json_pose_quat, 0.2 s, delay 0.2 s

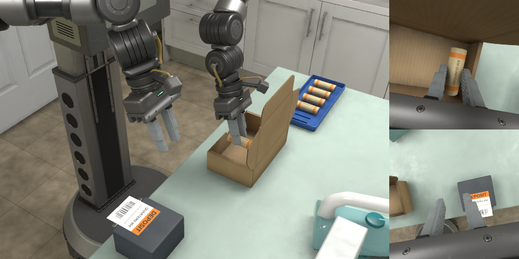R 569 -365 274, 34 2 -94, 7 -100 0, 30. L 577 -92 105, 35 -11 -93, 8 -99 14, 24. Base. Camera 1031 -893 863, -47 62 -62, 80 60 0
{"right": {"position": [0.569, -0.365, 0.274], "rotation": [0.005, -0.984, -0.033, -0.174], "gripper": 0.030}, "left": {"position": [0.577, -0.092, 0.105], "rotation": [0.063, 0.981, 0.050, 0.174], "gripper": 0.024}, "base": [0.000, 0.000, 0.000]}

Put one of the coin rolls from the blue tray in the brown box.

{"right": {"position": [0.568, -0.365, 0.275]}, "left": {"position": [0.577, -0.094, 0.084], "rotation": [0.063, 0.981, 0.047, 0.175], "gripper": 0.012}}
